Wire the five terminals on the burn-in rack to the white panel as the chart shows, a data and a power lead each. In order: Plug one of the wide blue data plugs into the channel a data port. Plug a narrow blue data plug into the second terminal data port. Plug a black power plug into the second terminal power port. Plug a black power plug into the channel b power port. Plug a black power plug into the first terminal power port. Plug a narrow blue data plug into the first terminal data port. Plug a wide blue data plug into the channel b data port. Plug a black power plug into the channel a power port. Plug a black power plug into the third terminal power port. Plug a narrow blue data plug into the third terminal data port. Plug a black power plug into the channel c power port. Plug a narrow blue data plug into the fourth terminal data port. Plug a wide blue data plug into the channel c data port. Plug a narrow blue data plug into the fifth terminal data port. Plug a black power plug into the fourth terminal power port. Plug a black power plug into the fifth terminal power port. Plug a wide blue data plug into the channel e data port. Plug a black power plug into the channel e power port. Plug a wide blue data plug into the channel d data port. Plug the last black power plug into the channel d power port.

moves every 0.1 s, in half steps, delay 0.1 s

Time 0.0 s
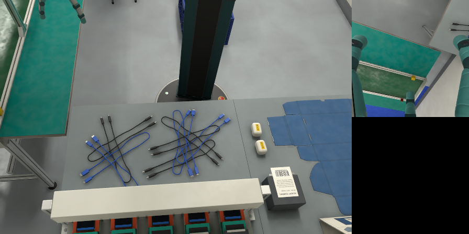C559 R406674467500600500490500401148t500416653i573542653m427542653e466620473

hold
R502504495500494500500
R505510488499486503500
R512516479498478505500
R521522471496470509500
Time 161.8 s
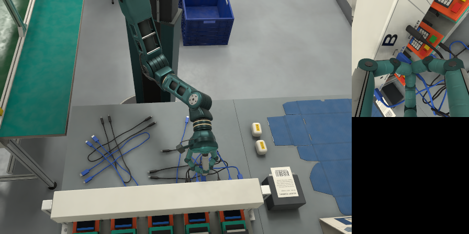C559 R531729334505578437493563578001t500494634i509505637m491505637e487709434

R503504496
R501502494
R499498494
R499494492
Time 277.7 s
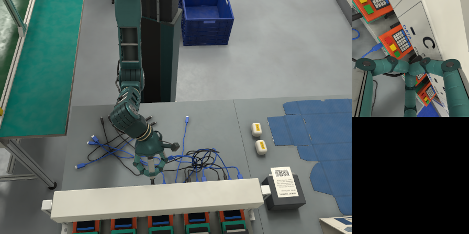C559 R488727329510578438420468448001t500490637i505503634m491505637e467706415

R497506495
R497506495
R499502494
R499500494
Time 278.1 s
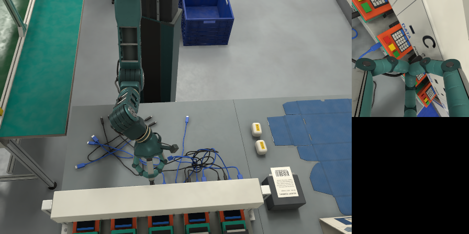C559 R488729329510578438420468448001t500490637i505503634m491505637e466706415

R501498492m510494493
R501498490t500508494i493496495m511493492
Rt500509493i492496494m512493490
hold
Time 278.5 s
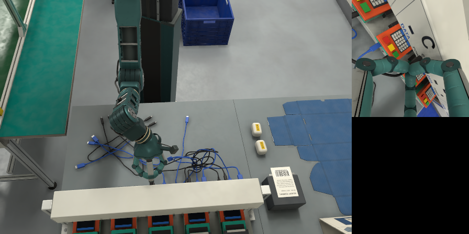C559 R488728328510578438420469448001t500490637i505503634m491505637e466706414

hold
R501500490
R502500486
R501498478
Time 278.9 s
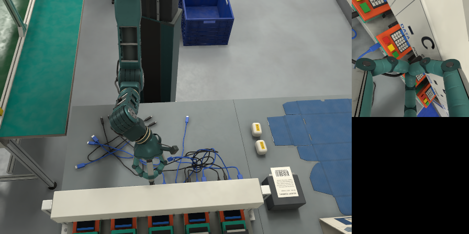C559 R488729328509578438420469448001t500490637i505503634m491505637e466705414

R502498472
R502498472
R502498472m513493491
hold
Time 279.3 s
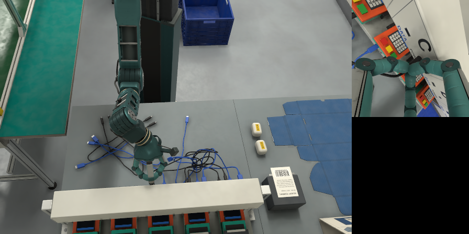C559 R488728326509578439420469448001t500489637i504502634m490506637e467704412

hold
R502500488
R500500498
R499500504
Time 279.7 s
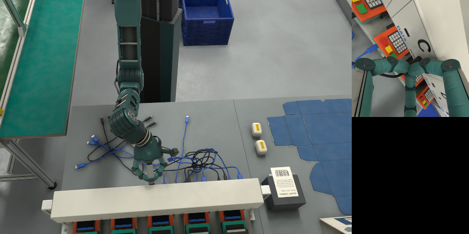C559 R488728326509578438420469448001t500489637i504502634m490506637e466705413

R501500508
R501500508
Rt500509494i494496495m512493492
R499500506t500509493i493496494m513493490
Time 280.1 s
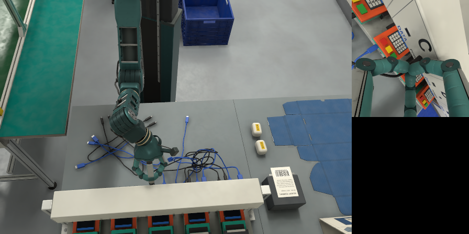C559 R488728327509578438420468448001t500490637i504503634m491505637e466705414

hold
Rt500509493
Rt500504495i498499496m507496493
R500498502t500495498i507504500m498501497
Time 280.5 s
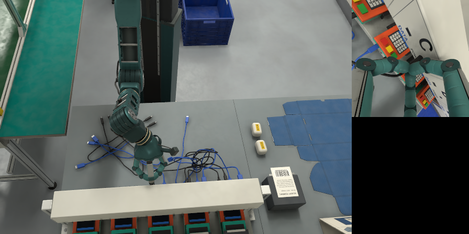C559 R488729327510578438420468448001t500490637i505503635m491505638e466705414

Rt500489500i514508502m491505499
Rt500488501m489506500
Rt500492501
Ri505503501m496502501
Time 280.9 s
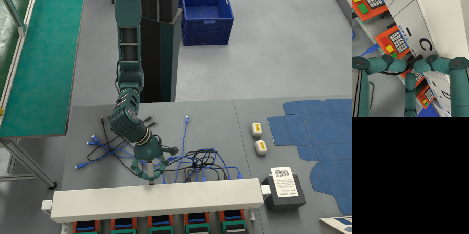C559 R488728327510578438420468448022t500479637i515509635m483510636e466705414

hold
R500498498i505503502
R499494504
R501488510t500501500i506503502
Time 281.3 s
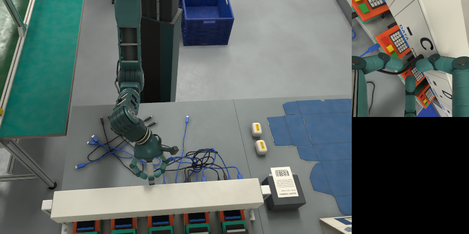C559 R488728327510578438420468448026t500477637i516509635m481511637e466705414

R499476518
R498468524i501500500
R497476518i498499500
R499492508
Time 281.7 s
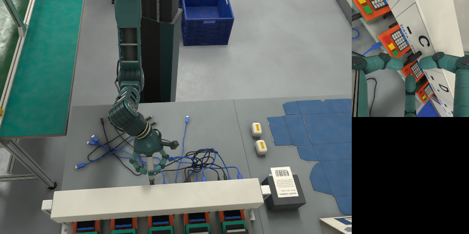C559 R488723331510578438420468448029t500478637i521512637m481511637e466706415

hold
hold
R500500500
R500490500e500490502
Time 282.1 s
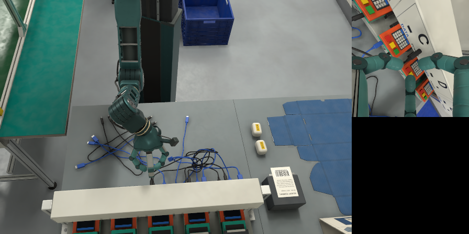C559 R488723332510578438420468448028t500478637i519511637m481511637e466706415

R500472500e500474502
R500456500e500460500
R500450500e500456498
R500448500e501456496
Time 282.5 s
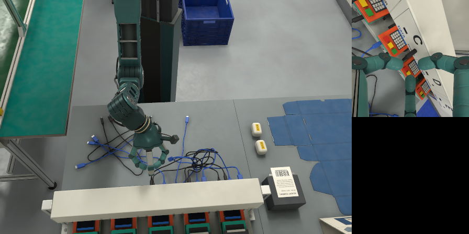C559 R488716332510578438420468448028t500478637i519511637m481511637e466699415

R500456500e500460500
R500468500e499462504
Re499474508
hold
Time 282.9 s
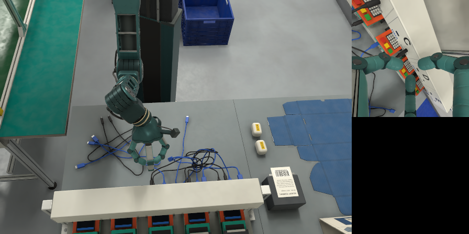C559 R488707332510578438420468448028t500478637i519511637m481511637e466691415

hold
hold
hold
R501508522
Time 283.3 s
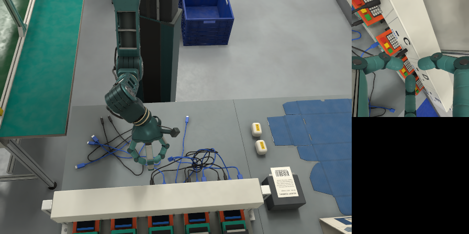C559 R488708332510578438420468448028t500478637i519511637m481511637e466691415

R502518543498500500500
R503524551489490504500
R501522547480480511500
R502520543478474513500
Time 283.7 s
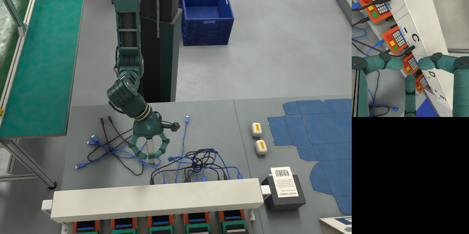C559 R488711340511575434424464446028t500478637i519511637m481511637e466697427

R503518537480474513500
R501518535482472515500
R501518533482472515500
R500516530482472515500
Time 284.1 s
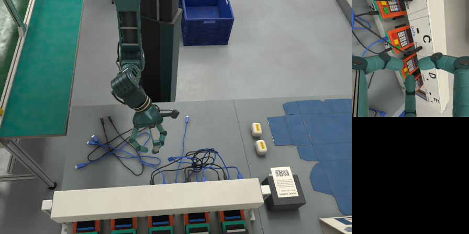C559 R489715348518566427440448439028t500478637i519511637m481511637e466702438

R500514530482472515500
R500514528484472516500
R500514528485472516500
R500514526485472516500
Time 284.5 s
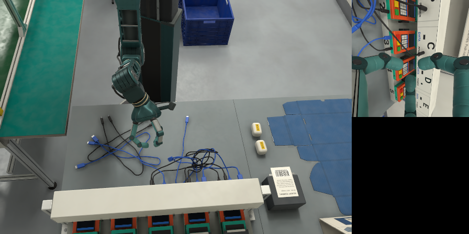C559 R489718354526558423461434437028t500478637i519511637m481511637e465704446

R500514524485472516500
R500514524487470516500
R500514524487470518500
R501514522487470516500
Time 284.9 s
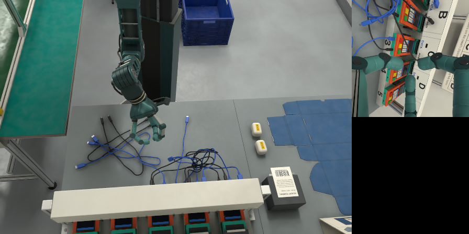C559 R489721360536554424483424438028t500478637i519511637m481511637e465705452

R501516522489470517500
R501516520489468517500
R503518519491468517500
R504520517494468515500
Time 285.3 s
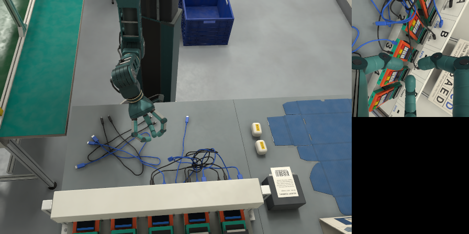C559 R490724364547553429507418443028t500478637i519511637m481511637e465705456

R504522513494468515500
R505524507496468516500
R506524503498468516500
R506524499498466514500
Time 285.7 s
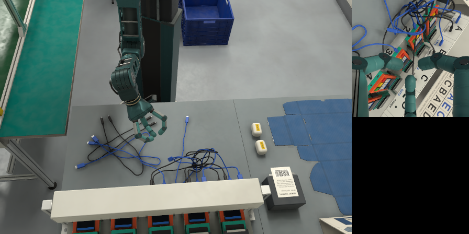C559 R491729367557556440530418451028t500478637i519511637m481511637e465705454

R507524495498466514500
R507524491500466514500
R508524487500466512500
R507522483502466512500
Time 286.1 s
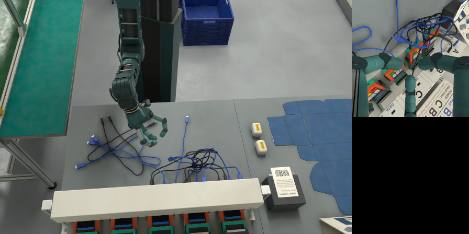C559 R493735366564562455549422462028t500478637i519511637m481511637e465704447

R507522479504466513500
R507522477506466511500
R509524477509468509500
R509522477511472508500
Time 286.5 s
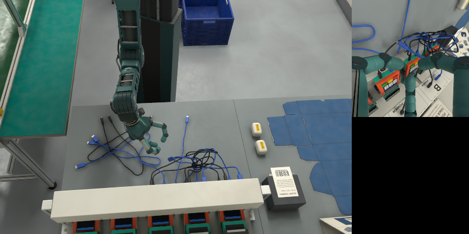C559 R494739363568568472562427472028t500478637i519511637m481511637e465702438

R507518479513474508500
R505514481513480506500
R504510486512488504500
R503506494506494501500
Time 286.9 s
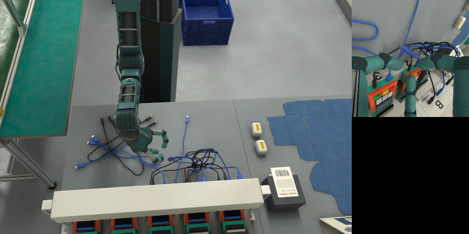C559 R496744358568573494570432479028t500478637i519511637m481511637e467696423

hold
hold
hold
R512510498500502502500i499500500
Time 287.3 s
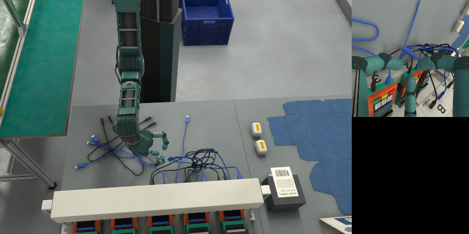C559 R496744358568573496571433479028t500478637i519511637m481511637e467695423

R527522496t500502499i496498498m504498498
R535526497500502502500t500501500i498499500m501499500
R533524499498502502500t500503499i496498498m504498498
R518514499t500500501i501500500m499500500
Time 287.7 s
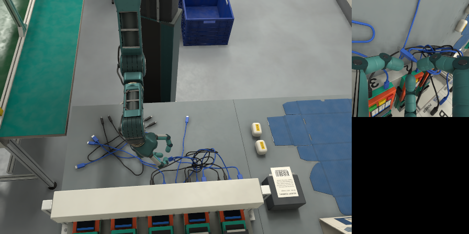C559 R502749357567574495572434478024t500479636i517510636m483510636e469695423

R506506501
R500500500t500499500m499501501
hold
hold
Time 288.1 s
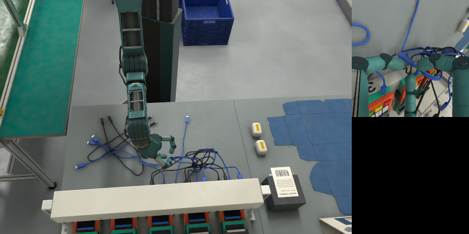C559 R504750357567574494572434479024t500480637i518510636m483510636e470695423

R502502500500490500500
R506504499498480500500
R508506499498476500500
R508506499498478502500
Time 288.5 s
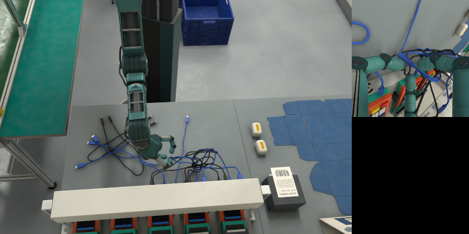C559 R504751358567574500573433486024t500480636i518510636m482510636e470694420

R510510501500484502500
R510516503
R508512501
hold
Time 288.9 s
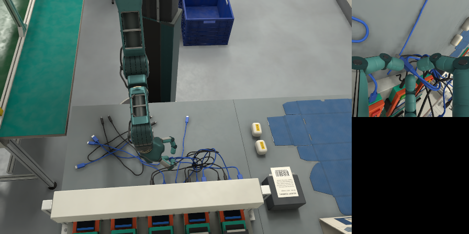C559 R506753358567574506575434493024t500480636i518510636m482510636e472693418

hold
hold
Rt500505500i496498500m504498500
hold
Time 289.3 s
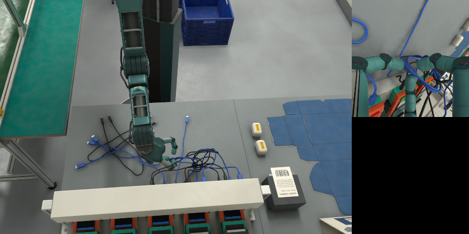C559 R507753358567574506575434493023t500480636i517510636m483510636e472693418

Rt500505500i496498500m504498500
Rt500504500i496498500m504497500
Rt500504500i496498500m504497500
Rt500504500i496498500m504497500
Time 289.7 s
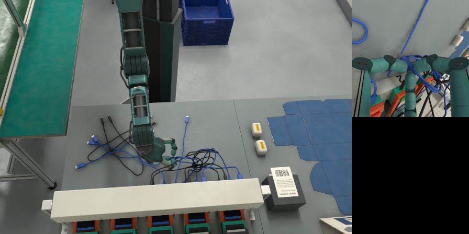C559 R507753358567574506575434493011t500487636i512507636m488507637e472693418

Rt500504500i496498500m505497500
Rt500504500i501500500m500500499
Rt500504500
Rt500504500
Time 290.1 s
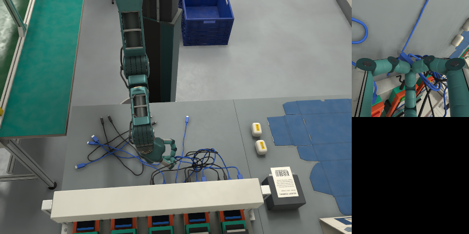C559 R506753358567574506575434493005t500492636i511506636m490506636e472693418

Rt500504500
Rt500505500
Rt500505500
Rt500500499i499499500m501500500
